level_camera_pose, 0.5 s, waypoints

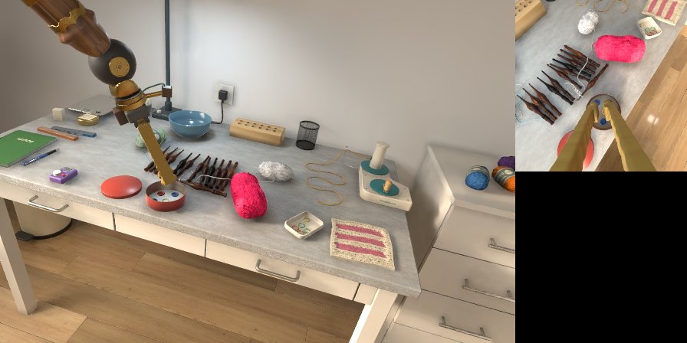R -193 494 789, 30 94 16, 47 0 -88, 13. Camera 582, 6 50 86, 99 -12 0
R452624447530594516547500412013

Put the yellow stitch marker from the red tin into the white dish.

R452639447
